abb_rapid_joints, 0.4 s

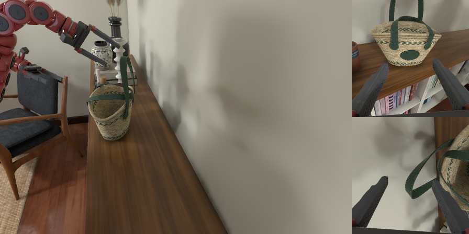R joints 7 20 -30 26 -90 -33 -70, 692 -269 382, 61 -54 -59, -23 58 -78, 80. L joints 73 19 -32 5 46 -31 103, 664 70 210, 18 -95 -26, -95 -24 21, 80. Torso joints 785. Camera 90 -834 611, 77 35 -53, 45 -89 6
T_ROB_R: MoveAbsJ [7.1,20.1,-29.9,25.8,-89.8,-33.2,-70.4], vmax, fine, tool0;
T_ROB_R: g_MoveTo 80.0;
T_ROB_L: MoveAbsJ [72.9,18.9,-32.2,4.6,46.1,-31.2,103.2], vmax, fine, tool0;
T_ROB_L: g_MoveTo 80.0;
Set_torso [784.7];

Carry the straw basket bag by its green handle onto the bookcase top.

T_ROB_R: MoveAbsJ [6.1,20.1,-30.3,24.9,-88.9,-32.3,-68.4], vmax, fine, tool0;
T_ROB_L: MoveAbsJ [73.0,18.9,-32.3,4.5,46.0,-31.2,103.1], vmax, fine, tool0;
